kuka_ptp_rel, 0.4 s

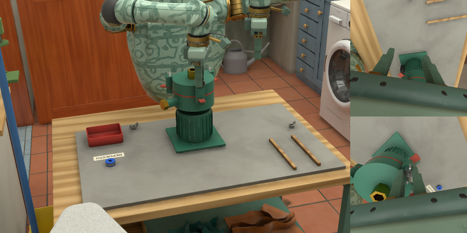R joints 121 11 -103 67 -103 110 -46, 569 -57 258, -1 0 -100, 90 -44 -1, 16. L joints 125 36 -95 97 152 -120 -10, 490 165 301, 0 0 -100, 92 -38 0, 58. Torso joints 274. Base. Camera 1910 -436 836, -87 19 -45, 24 97 -4

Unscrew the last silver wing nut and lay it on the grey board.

R: PTP_REL {A1 1.51, A2 -0.51, A3 -2.69, A4 -0.06, A5 3.06, A6 -1.80, A7 -51.04}
R: GRIP(0.0)
